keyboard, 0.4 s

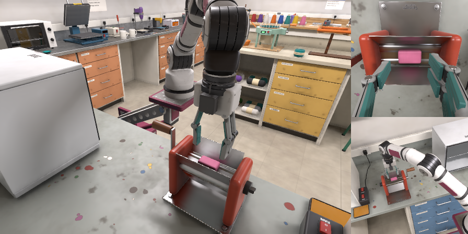R 85 294 389, 0 100 0, 83 0 -56, 62. Camera 487, 0 50 87, 100 -1 0

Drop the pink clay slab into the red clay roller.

> a2 r60 w24
